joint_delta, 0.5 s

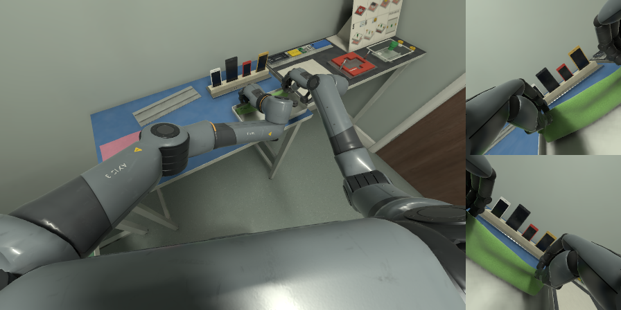R joints 22 30 -2 82 53 -42 -24, 721 -323 80, 43 16 -89, 83 32 46, 0, tips 20 39 123, 24 52 121, 6 50 120, -13 57 121. L joints 71 -7 -89 48 11 -83 111, 658 -150 82, 43 16 -89, -83 -32 -46, 0, tips 21 -39 123, 24 -56 124, 6 -51 120, -13 -57 121. Torso joints 652. Base. Camera 116 -9 591, 50 -7 -86, -13 -99 0

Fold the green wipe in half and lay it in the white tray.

R433511505544498484502500t501504499i500497499m500499499r500500500 L520494421549604482565500t501495499i499507498m500501499r500500500 B500500500
